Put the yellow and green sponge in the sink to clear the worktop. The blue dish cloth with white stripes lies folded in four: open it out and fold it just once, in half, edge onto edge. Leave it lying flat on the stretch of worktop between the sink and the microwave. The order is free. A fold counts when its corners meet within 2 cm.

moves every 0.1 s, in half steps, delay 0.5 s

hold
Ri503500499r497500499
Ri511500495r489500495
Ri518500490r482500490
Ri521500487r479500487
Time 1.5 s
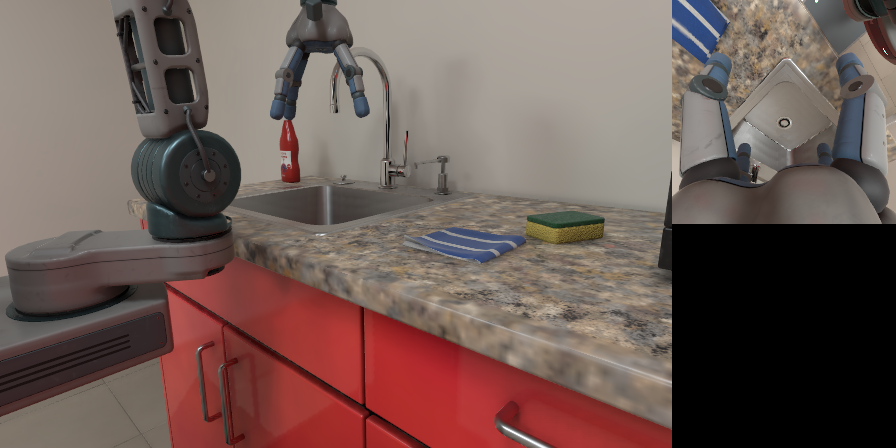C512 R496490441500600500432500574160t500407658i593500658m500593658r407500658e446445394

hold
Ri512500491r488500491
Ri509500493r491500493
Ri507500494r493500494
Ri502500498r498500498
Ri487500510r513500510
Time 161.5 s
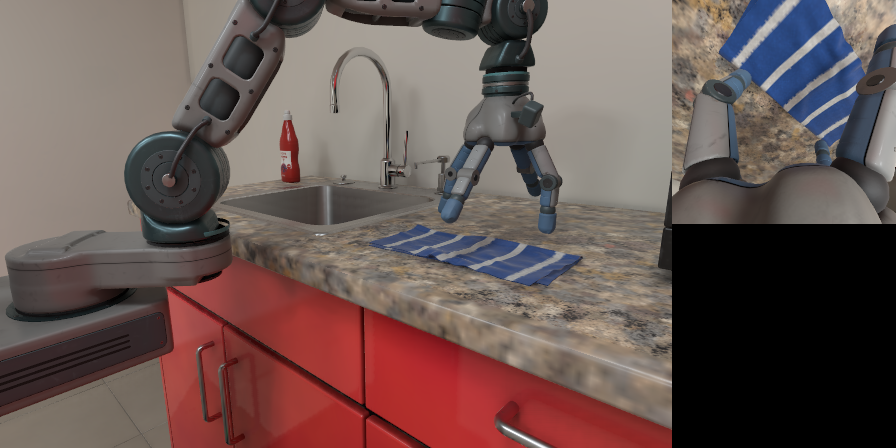C512 R559529404500600500432500574131t500435664i624500638m500585661r376500638e488456397

Rt500505498m500495500
Rm500495500
R498500498500506500500m500495500
R497500492500514500500m500495500
R494500487500522500500m500495500
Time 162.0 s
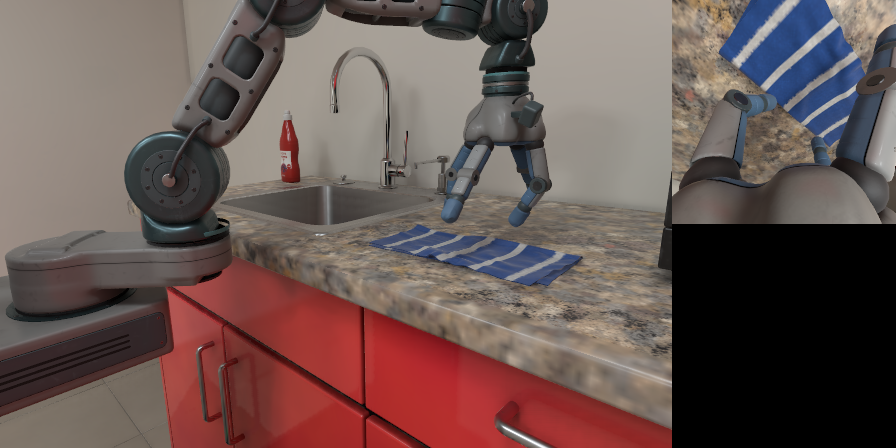C512 R559529404500600500432500574083t500475659i624500638m500577662r376500638e488456397

R493500483500530500500m500495500
R491500481500534500500m500495500
R491498481500534500500m500495500
R491498479500536500500m500496499
R491500479500536500500m500496499
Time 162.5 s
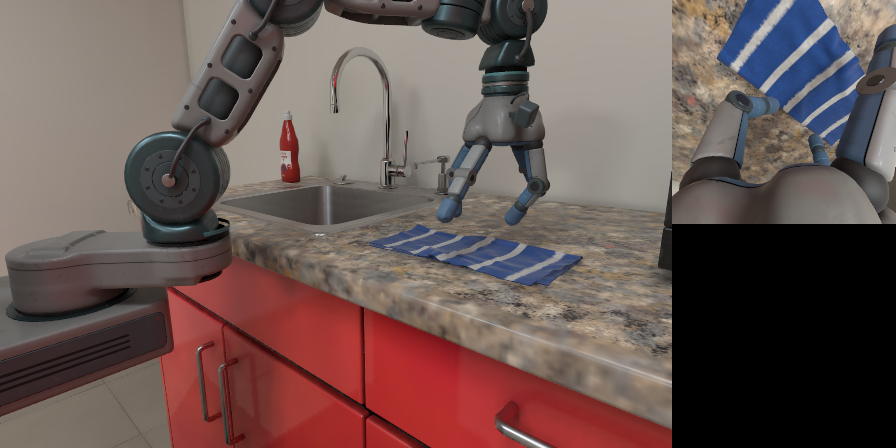C512 R558529403500600500437500578073t500478658i624500638m500570662r376500638e487456396

R491500481498536500500m500496499
R491500481498534500500m500496499
R491498481500534500500m500496499
R491500479500536500500m500496499
R491500479500536500500m500496499
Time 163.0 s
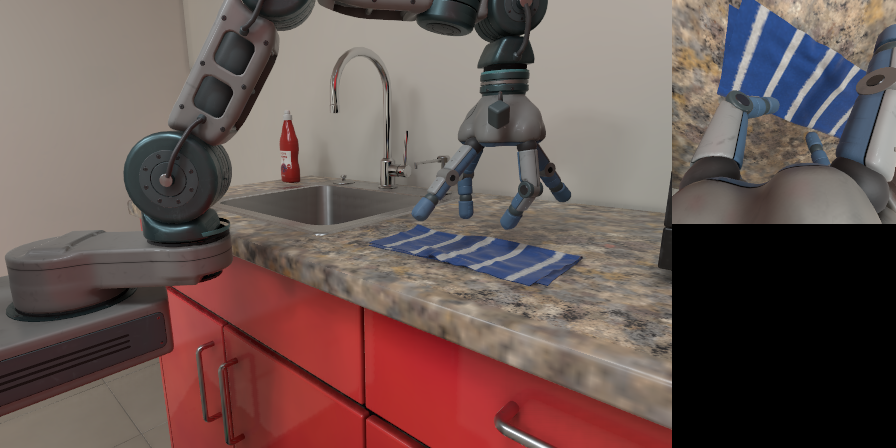C512 R556528398500600501465500594065t500478658i624500638m500563662r376500638e485454395

R493500481500536500500m500496499
R493500481500536500500m500496499
R495500481500534500500m500496498
R495500481500534500500m500496498
R497500482500534500500
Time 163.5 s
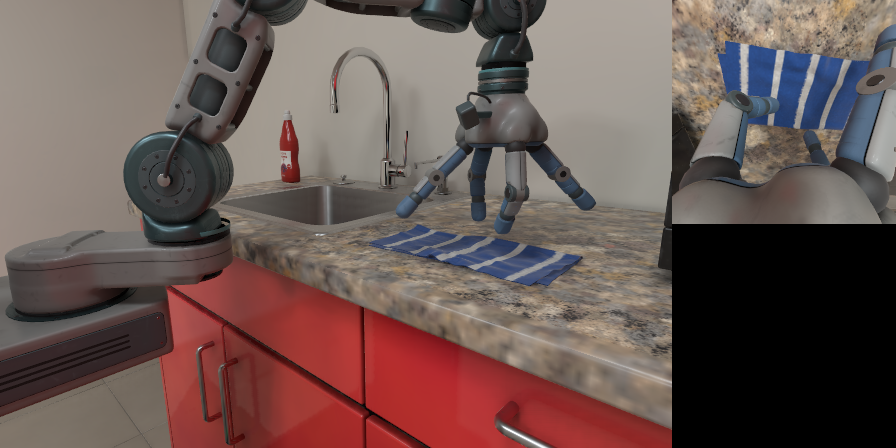C512 R554528393500600500498500600059t500478658i624500638m500556660r376500638e482453394

R499500482500536500500
R503502479500534500500
R512508462500532500500
R524514444502528500500
R535520438502520500500
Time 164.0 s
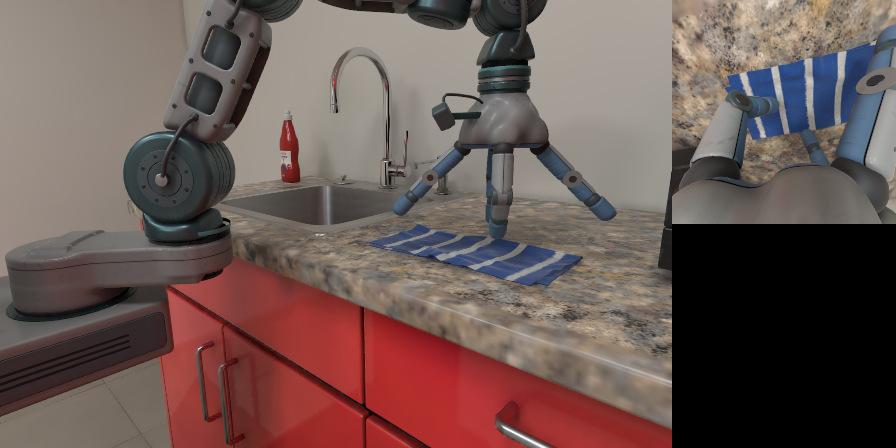C512 R552528388500600500531500595053t500478658i624500638m500550658r376500638e481452392

R542520445502514498500
R535516462502510498500
R523510476502506498500
R510504488
hold
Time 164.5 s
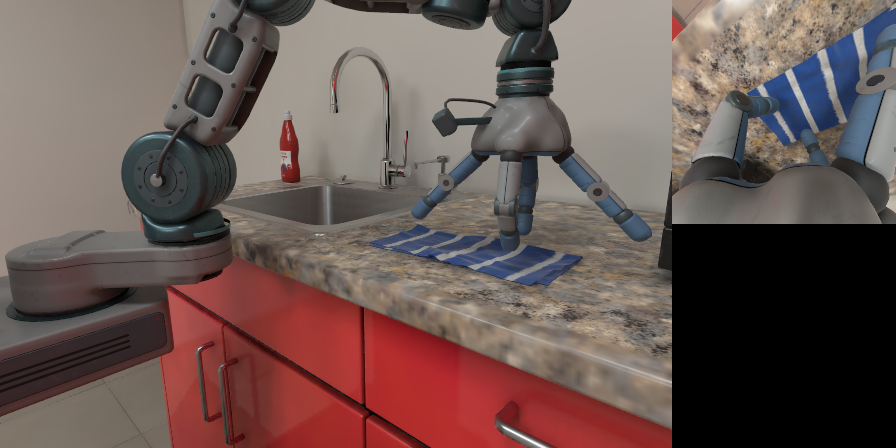C512 R556531378500600501557499582052t500478658i624500638m500550658r376500638e484454389

hold
hold
R500504500
R500510500
R500516500
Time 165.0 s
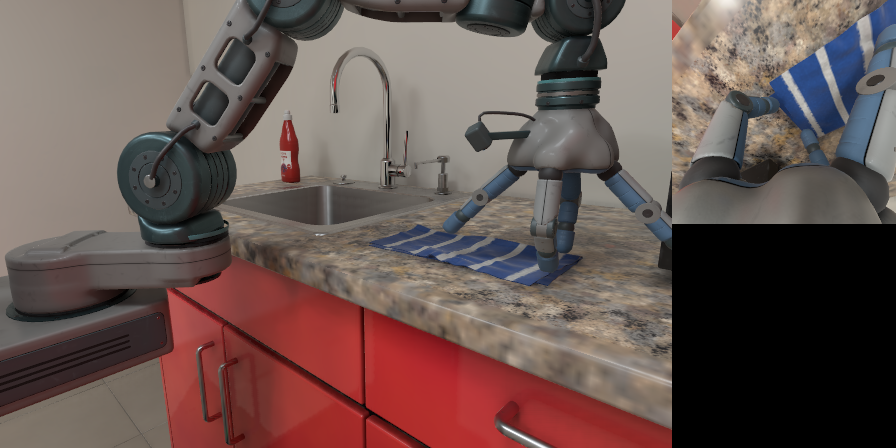C512 R563534370501600502562498578052t500478658i624500638m500550658r376500638e492459383

R500520500498500500500
R500516500
R500510502
hold
hold
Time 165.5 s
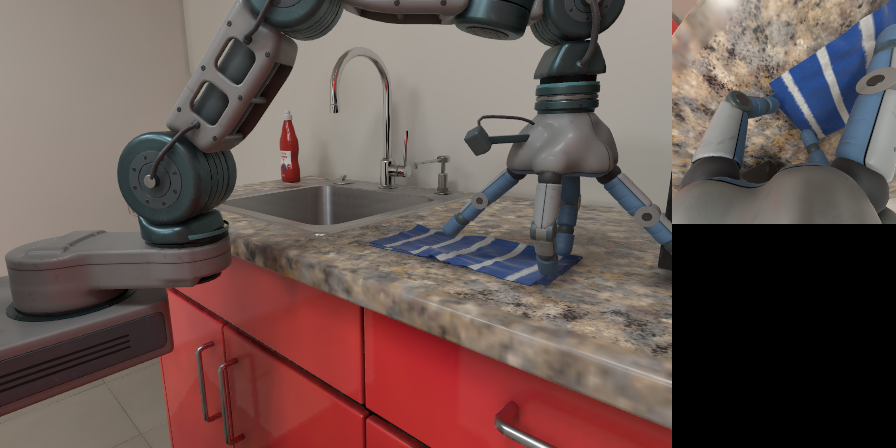C512 R563535370502600502562498579052t500478658i624500638m500550658r376500638e492459383

Rm500514500
hold
hold
hold
hold
hold
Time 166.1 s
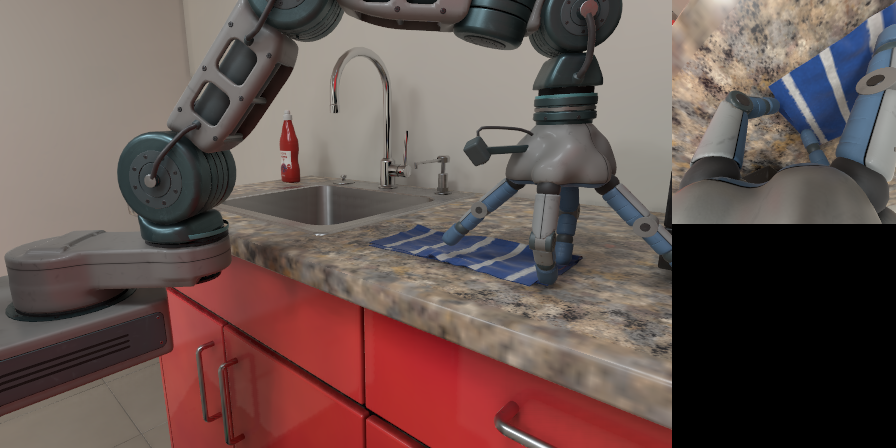C512 R563537370501600501562498579052t500479657i624500638m500550657r376500638e492460383

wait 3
R500496500
R500484500
R502470500
R500462500m500501500
R500476500
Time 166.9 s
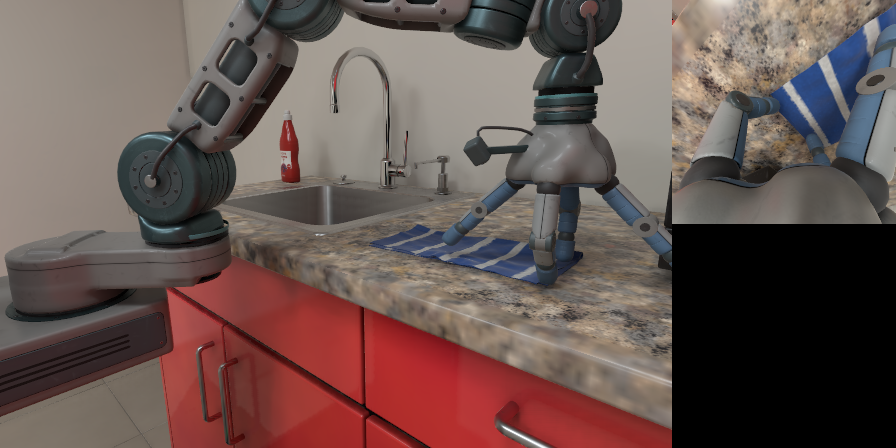C512 R563537370501600501562499579065t500479657i624500638m500563657r376500638e492460383

R500492500
hold
hold
hold
hold
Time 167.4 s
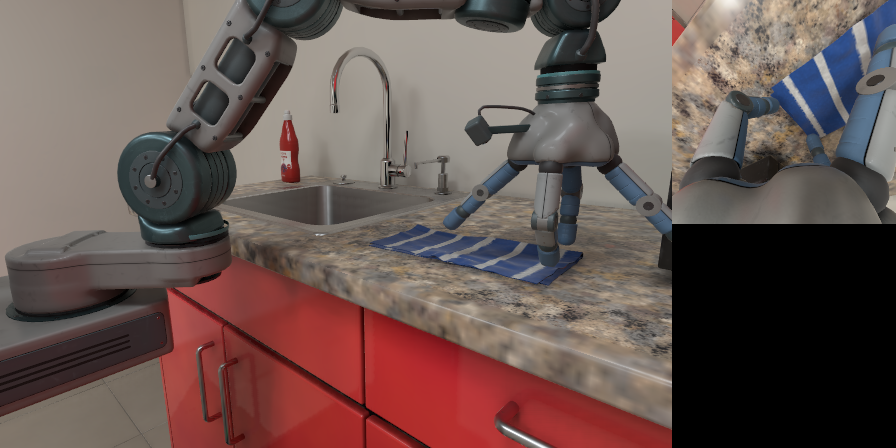C512 R563531370502600501562498579066t500478658i624500638m500564657r376500638e491459383

hold
R482484499t500479501m500487500
R463468496t500462500m500499500
R446450494t500454500m500513500
R436442494500500502500t500457499m500529500
R430438493t500464499m500531500
R428436491498500502500m500521499
R430436491
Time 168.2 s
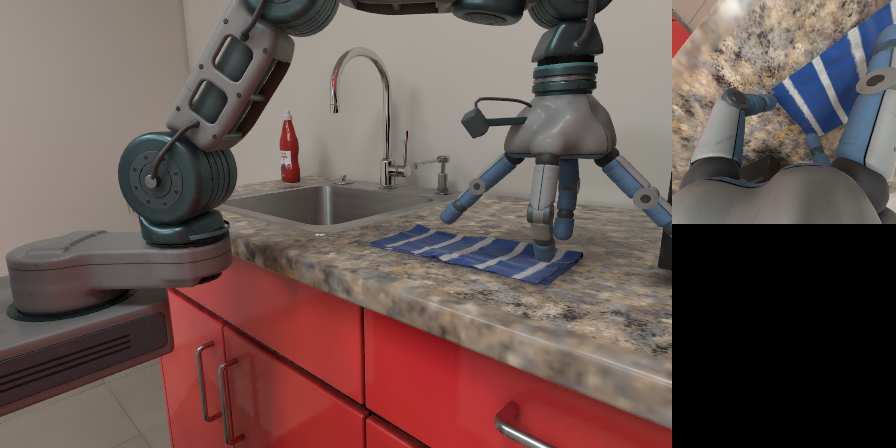C512 R560529370501600501562498579073t500466659i624500638m500559658r376500638e490458383

R430438493t500498499
R436444492
R446450492
R463464494
R475478498501502504500
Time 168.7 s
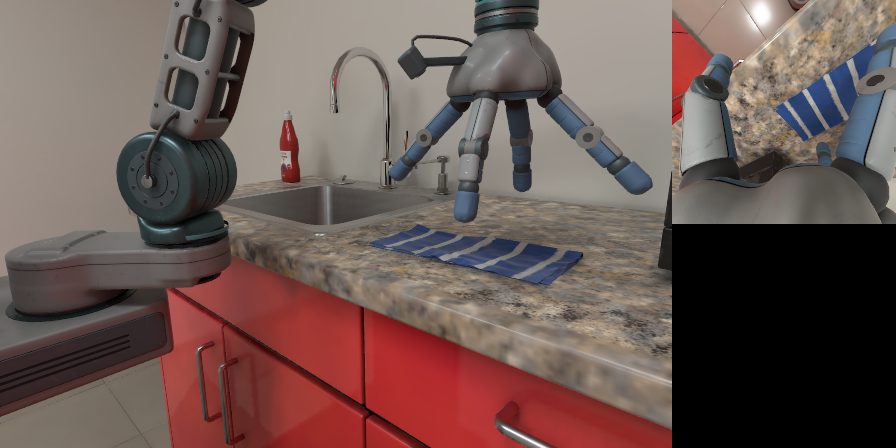C512 R543513368501600500562499579160t500407658i624500638m500592658r376500638e474449385

R488490500
hold
hold
hold
hold
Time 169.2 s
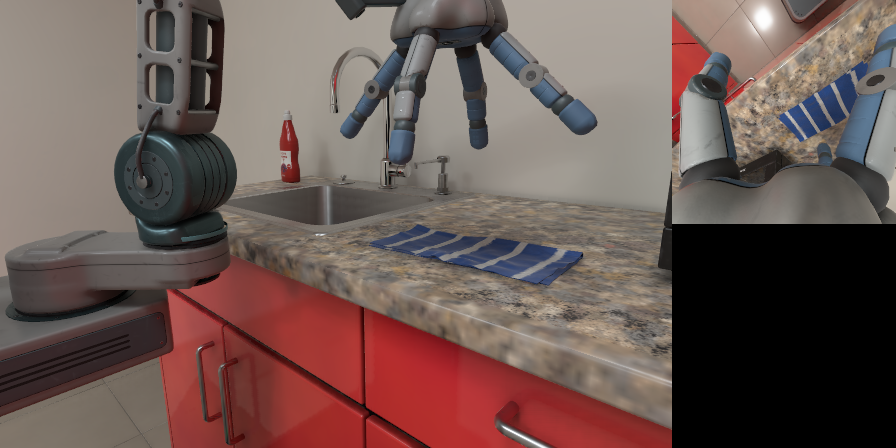C512 R529501366501600500562500578160t500406657i624500638m500593657r376500638e461445387

hold
hold
hold
hold
hold
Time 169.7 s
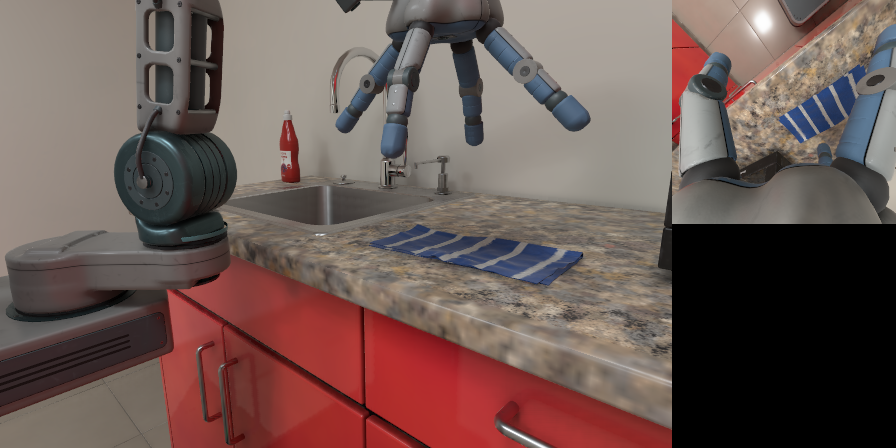C512 R528500366500600500562500578160t500406657i624500638m500593657r376500638e460445387

hold
hold
hold
hold
hold
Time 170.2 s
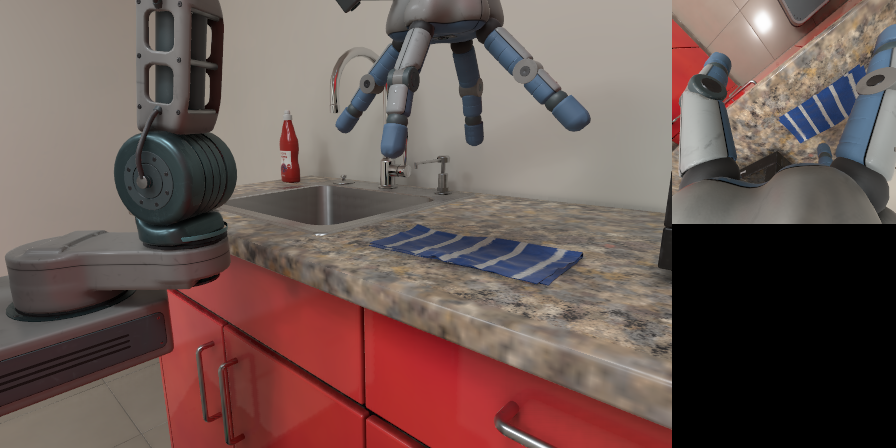C512 R528500366500600500562500578160t500406657i624500638m500593657r376500638e460445387

done
